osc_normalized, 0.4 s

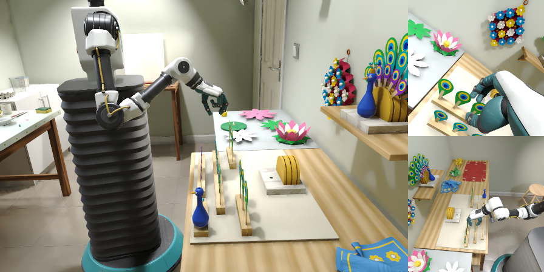R 411 -294 1008, 12 7 -99, 98 -18 11, 26, tips 15 26 125, 24 67 125, 6 68 125, -10 40 66, -21 39 60. Base. Camera 128 -1397 1332, 19 92 -35, 97 -22 -4

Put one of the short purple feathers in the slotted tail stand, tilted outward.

[-0.298, -0.022, -0.374, 0.073, 0.021, -0.050, 0.45, 0.000, 0.000, 0.000, 0.000, 0.000, 0.000, 0.000, 0.000, 0.000, 0.000, 0.000, 0.000, 0.000, 0.000, 0.000, 0.000, 0.000, 0.000]
